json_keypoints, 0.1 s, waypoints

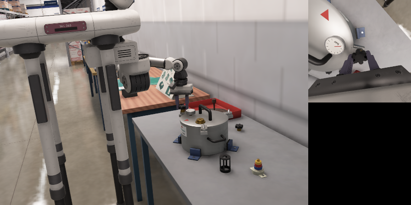R 500 131 179, 0 0 -100, -77 63 0, 39. Base. Camera -26 -1242 660, 25 92 -29, 95 -29 -9
{"arm": {"points": [500.0, 131.6, 299.5, 522.7, 112.7, 179.5, 477.1, 149.9, 179.4]}, "base": [0.0, 0.0, 0.000]}

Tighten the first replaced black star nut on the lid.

{"arm": {"points": [499.9, 131.1, 300.5, 505.4, 122.4, 180.5, 493.9, 139.2, 180.5]}, "base": [0.1, 0.0, 0.000]}
